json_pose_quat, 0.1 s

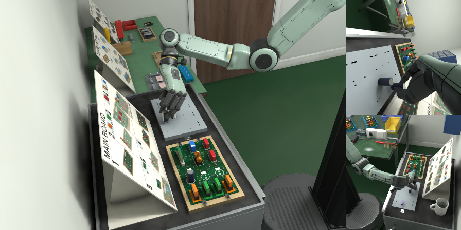R 691 63 53, 47 27 -84, -49 87 0, 5, tips 19 40 148, 22 74 150, 8 52 82, -13 49 73. Camera 639 934 710, 2 -79 -61, -100 3 -8
{"arm": {"position": [0.691, 0.063, 0.053], "rotation": [0.274, -0.245, 0.927, 0.072], "gripper": 0.005, "thumb": [0.019, 0.040, 0.148], "index": [0.022, 0.074, 0.150], "middle": [0.008, 0.052, 0.082], "ring": [-0.013, 0.049, 0.073]}}

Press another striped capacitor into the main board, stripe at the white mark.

{"arm": {"position": [0.683, 0.081, 0.081], "rotation": [0.277, -0.196, 0.939, 0.058], "gripper": 0.000, "thumb": [0.022, 0.061, 0.141], "index": [0.025, 0.053, 0.142], "middle": [0.008, 0.052, 0.078], "ring": [-0.013, 0.050, 0.070]}}
